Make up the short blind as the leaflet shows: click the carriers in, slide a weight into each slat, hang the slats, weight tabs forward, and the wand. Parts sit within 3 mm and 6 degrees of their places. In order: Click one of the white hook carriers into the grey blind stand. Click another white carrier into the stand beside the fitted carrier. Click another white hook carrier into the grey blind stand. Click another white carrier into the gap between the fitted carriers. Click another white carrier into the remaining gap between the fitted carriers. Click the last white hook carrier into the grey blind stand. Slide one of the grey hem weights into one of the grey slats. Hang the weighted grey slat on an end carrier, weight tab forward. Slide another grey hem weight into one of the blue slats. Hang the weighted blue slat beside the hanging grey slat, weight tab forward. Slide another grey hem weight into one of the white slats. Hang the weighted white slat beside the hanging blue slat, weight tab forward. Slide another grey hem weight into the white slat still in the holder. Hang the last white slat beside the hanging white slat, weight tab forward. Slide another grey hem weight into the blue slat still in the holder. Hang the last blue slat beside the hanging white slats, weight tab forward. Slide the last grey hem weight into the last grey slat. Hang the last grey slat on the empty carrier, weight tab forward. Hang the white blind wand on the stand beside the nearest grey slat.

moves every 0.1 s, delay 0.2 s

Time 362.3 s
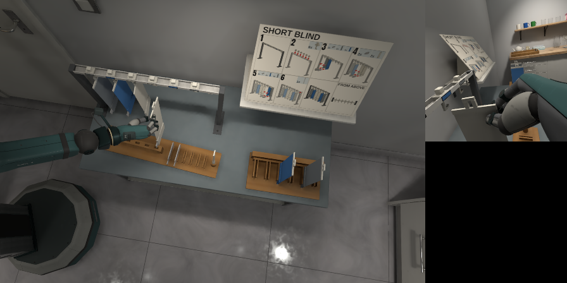C575 R449747335536560572593487465000t515542623i521551625m503551624e329686274

hold
R502506509502500500500
R504512518504499499500
R505518527505498499500
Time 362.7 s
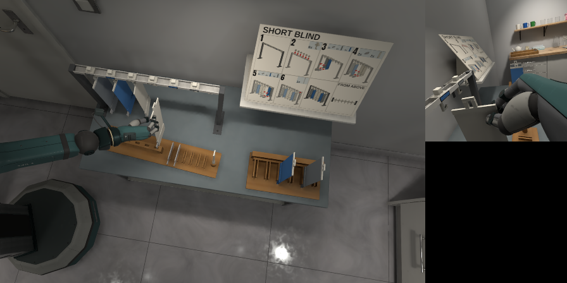C575 R449747335536559572593487465000t515542623i521551625m503551624e329686274

R504519531506498499500
R503519532506498499500
R502518530505498499500
R500514523504498499500
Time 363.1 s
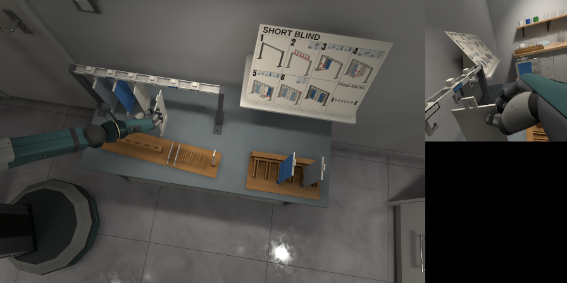C575 R451754347535553577593489466000t515542623i521551625m503551624e333695279

R499509516503499499500
R500504508
R500501502501500500500
hold
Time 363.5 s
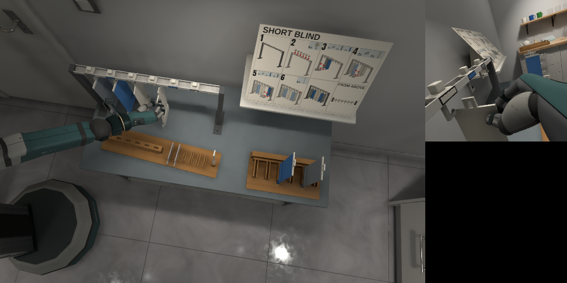C575 R451760357533549580594490467000t515542623i521551625m503551624e335705284

hold
R500500506501499499500
R500500512501499498500
R499500514502499498500
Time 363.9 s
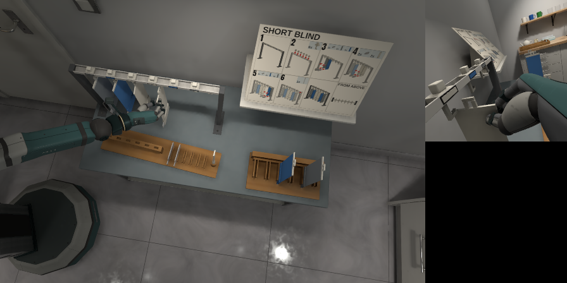C575 R451760357534549581594490467000t515542623i521551625m503551624e335705284

R498500512502499498500
R497500507
R496500503
R495499501501500500500
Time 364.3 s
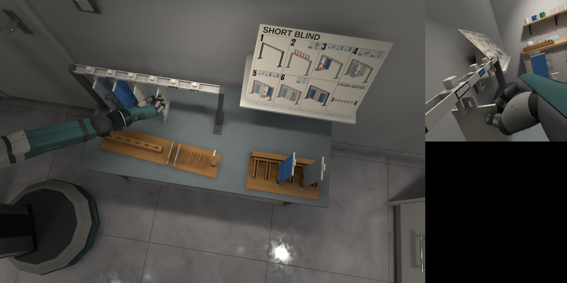C575 R450760362533546583594488469000t515542623i521551625m503551624e335708286

R494500501
R495501501
R496502501500500500500
R498503501
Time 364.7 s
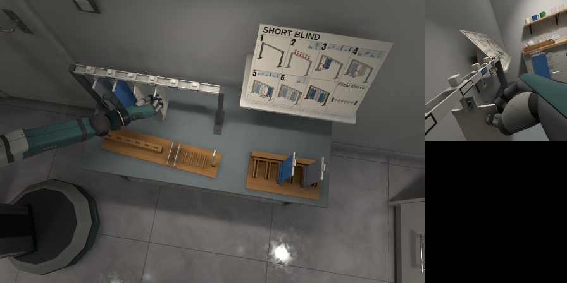C575 R448760363533545583594488469000t515542623i521551625m503551624e334707286

R499505500
R499504500500500500500
hold
hold
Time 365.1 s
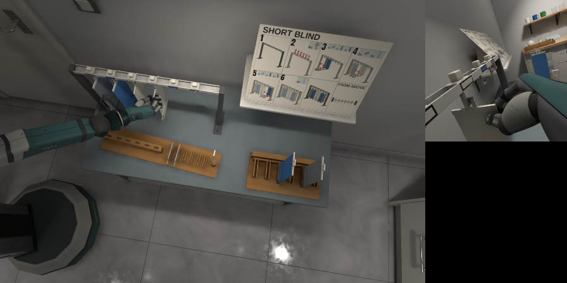C575 R448762363533545583594488469000t515542623i521551625m503551624e334707287

hold
Rt503529485i498479489m502487492
Rt501511496i499493497m501495498
Rt500499500i500501500m500501500
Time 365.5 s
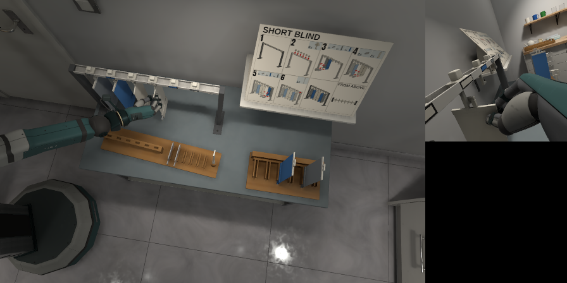C575 R447762363533545583594488469000t515542623i521551625m503551624e334707287

Rt500497500i501503500m500503500
Rt500496500i501505500m500505500
Rt500492500i500509500m500510500
Rm501508500
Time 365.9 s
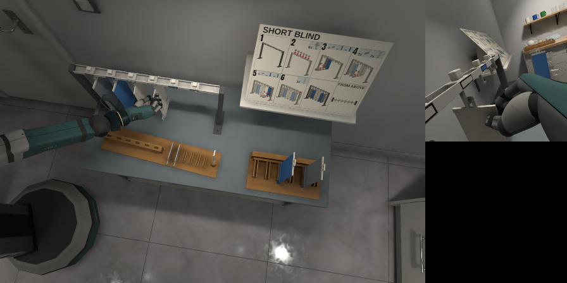C575 R447762363533545583594488469001t515538624i522554625m503554625e334707287

hold
R500499499t500499501
R499496492500501500500m500500501
R498492485
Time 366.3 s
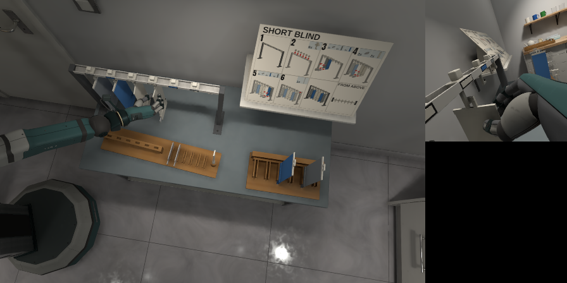C575 R447762363533545583594488469015t515532624i521562625m504562625e334707287

R497489481500502499500
R496489480499502500500
R496489479499502500500
R496489480499502500500
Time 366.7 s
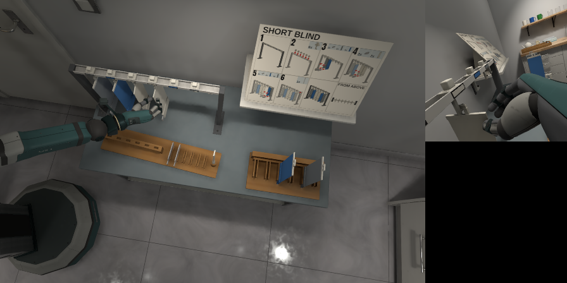C575 R446758356535545582594488467015t515532625i521562625m504562626e333699283

R497491483
R498493488500501500500
R499496494
R500499498500500500500
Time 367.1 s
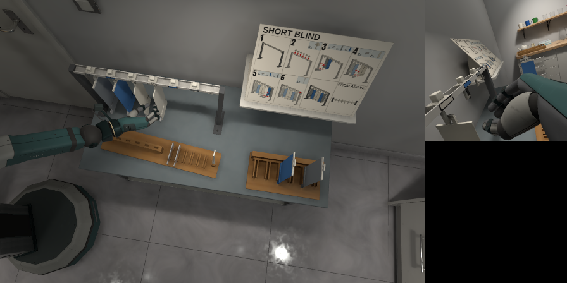C575 R445754348537546581593487465015t515532625i521562625m504562626e331692280

hold
hold
hold
hold
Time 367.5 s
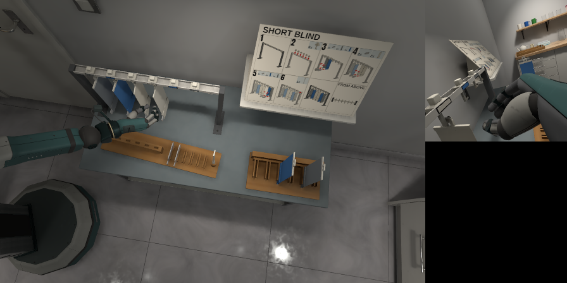C575 R445754348537546581593487464015t515532625i521562625m504562626e331692280

hold
B500500499
B500500490
B500500476
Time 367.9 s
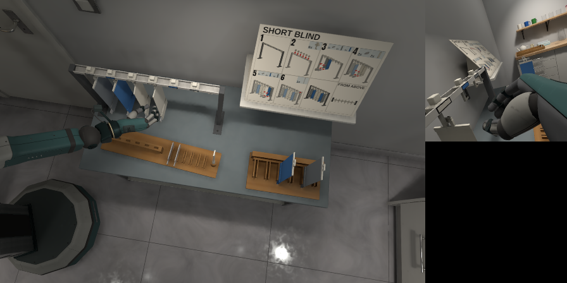C575 R445754348537546581593487464015t515532625i521562625m504562626e331692280

R501500498 B500500460
R501500498500500500500 B500500447
B500500436
R500500499 B500500430
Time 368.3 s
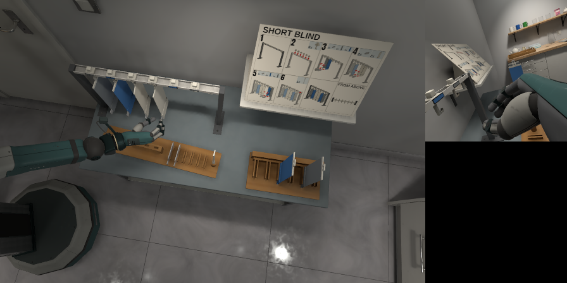C575 R456754326546546576588487455015t515532625i521562625m504562626e334692271

B500500427
B500500427
B500500432
B500500440
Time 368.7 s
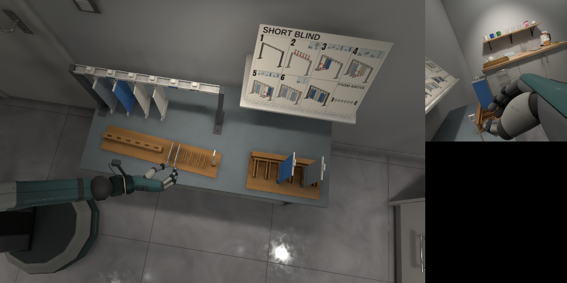C575 R469754280561546565576487437015t515532625i521562625m504562626e339692252

B500500450
B500500462
R500499501 B500500477
B502500491
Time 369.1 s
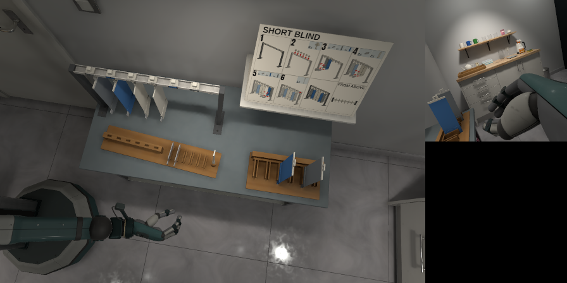C575 R472754246570546555566487426015t515532625i521562625m504562626e339692238

R500500502 B512500500
B527500502
B542500501
B550500500
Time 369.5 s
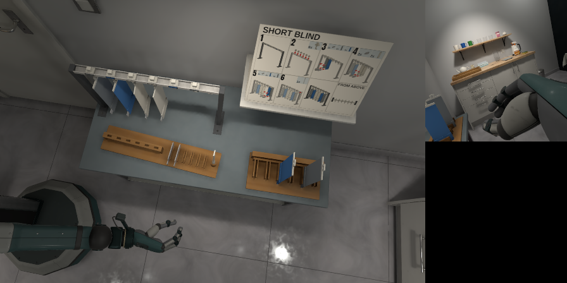C575 R475753243571545554565487425015t515532625i521562625m504562626e341692236

B550500500
B542500500
R498498500 B529500500
hold
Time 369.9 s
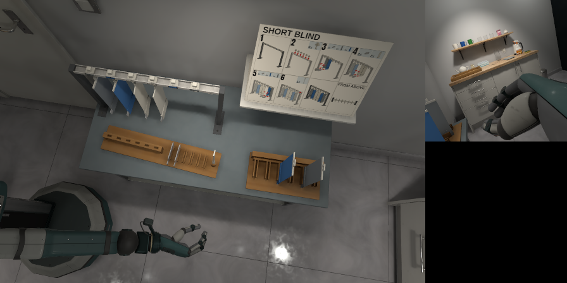C575 R496754239571546554565487425015t515532625i521562625m504562626e360692233

hold
hold
hold
hold
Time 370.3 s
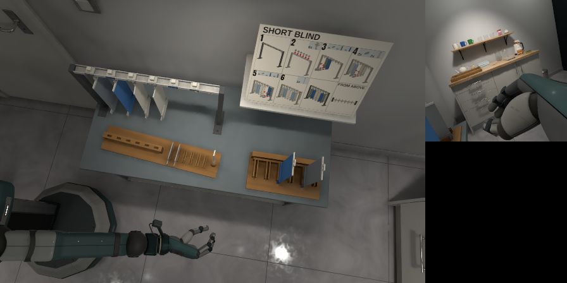C575 R500753238571546554565487425015t515532625i521562625m504562626e367692232

hold
hold
hold
R500501501
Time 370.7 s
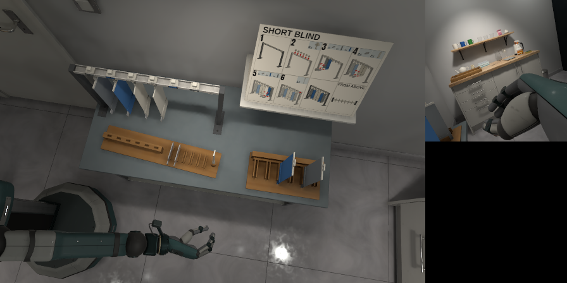C575 R500753238571546554565487425015t515532625i521562625m504562626e367692232

R495506508499499501500
R491513517497497503500
R486521527496495505500
R481528535495493506500
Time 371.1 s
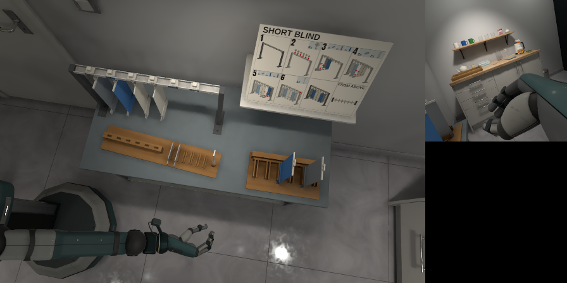C575 R499755240570547554566487426015t515532625i521562625m504562626e367692232

R478532542494492507500
R477535545493491508500
R476536547493490508500
R475536547493489508500
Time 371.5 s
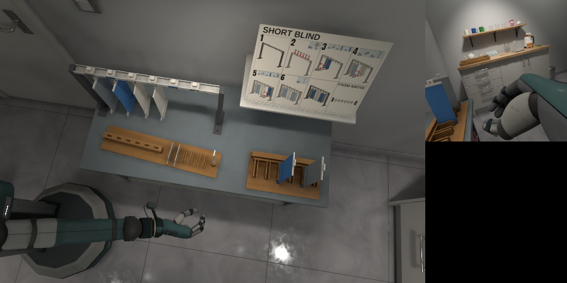C575 R490768255559557557575488435015t515532625i521562625m504562626e367691237

R476535547493489508500
R476536547492489507500
R476536547492489507500
R476535547493489507500
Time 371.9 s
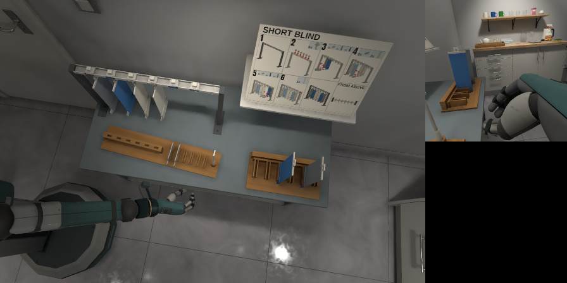C575 R479784275543570557585490448015t515532625i521562625m504562626e367693245

R477535546493489506500
R479532543493489505500
R481527536494490505500
R485522530495492504500
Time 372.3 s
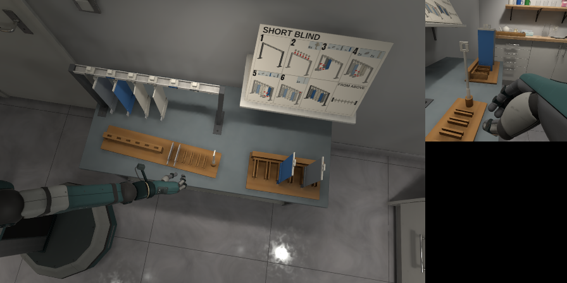C575 R468800294527579555593493464015t515532625i521562625m504562626e368698254

R489516521497494503500
R492511515498496502500
R496504508
hold
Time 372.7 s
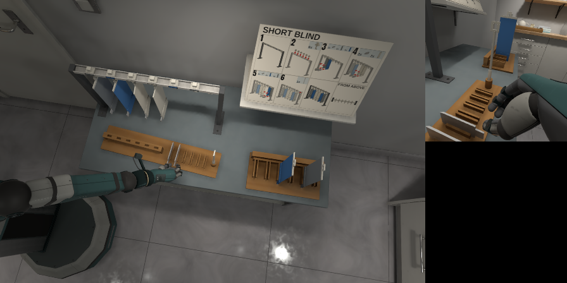C575 R461809305516584552597496475015t515532625i521562625m504562626e368704261

hold
R500500500
R500502500
R501510503
R501519506
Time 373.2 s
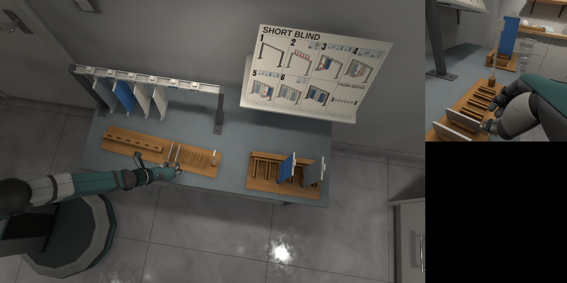C575 R461810306516584552597496476015t515532625i521562625m504562626e368704262

R502521506500499500500
R501519505
R501515504
R501513503
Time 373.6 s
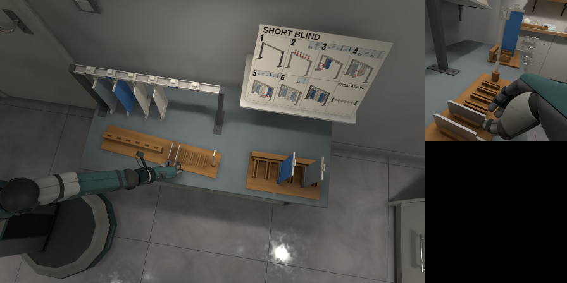C575 R462818309515584552597497477015t515532625i521562625m504562626e369711264

R501508501
hold
R500500500
Rt500506500i500496501m500494500
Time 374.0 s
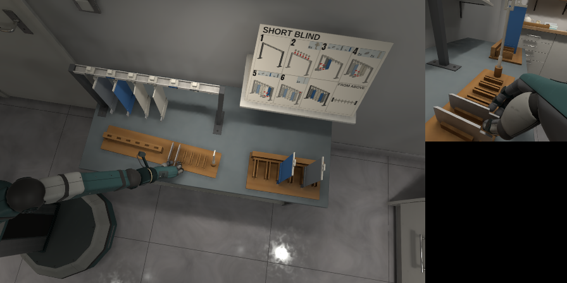C575 R462821310515584552597497477015t515532625i521562625m504562626e370715264

hold
Rt500506500i500495500m500494500
Rt500506499i500493499m500494499
R500499500t500505500i500493500m500494500
R500493500t500501500i500494500m500499500
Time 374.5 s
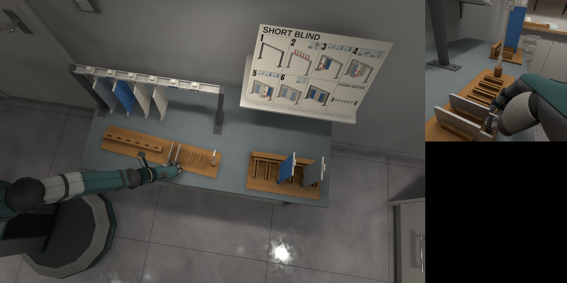C575 R462822310515584552597497477005t515538625i521558626m504556626e370715264

R500487500t501510496i499495497m501497498
R500482500t504528487i498485492m501491495
R500478500t506542475i498476485m501486492
R499475500t507543473i499472483m501485491
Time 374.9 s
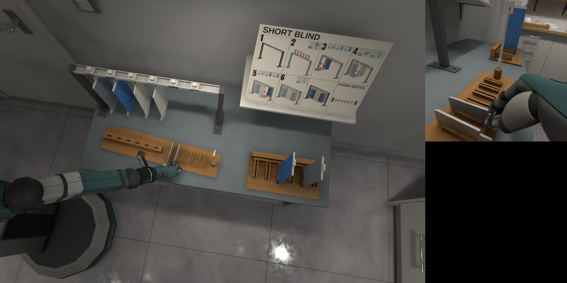C575 R462818310515584552597497477000t515540625i521553626m504553626e369711264

R500472500m501484491
R500476500
R500483500
R500492500
